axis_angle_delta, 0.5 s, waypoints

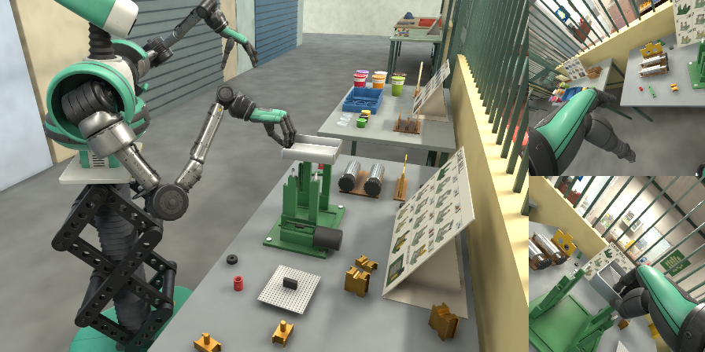R 523 -129 277, 40 -18 -90, 88 -18 43, 0, tips 15 39 123, 21 53 125, 2 49 124, -12 47 122, -27 49 109. L 423 300 425, -1 -1 -100, -100 -8 1, 96, tips 15 12 123, 21 -106 124, 4 -106 125, -13 -107 122, -28 -104 102. Base. Camera 305 -1187 706, 13 89 -44, 99 -14 -1

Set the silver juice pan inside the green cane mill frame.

right position: 0.7 2.5 -0.5; rotation: -0.01 0.01 -1.00 1.0; thumb: -0.6 2.2 -1.0; index: -0.1 -1.9 -0.9; middle: 0.3 -0.9 -0.6; ring: 0.0 -0.5 -0.3; little: 0.0 0.0 0.0
left position: -0.1 0.0 0.0; rotation: -0.98 -0.18 -0.11 0.1
base: 0.0 0.0 0.0
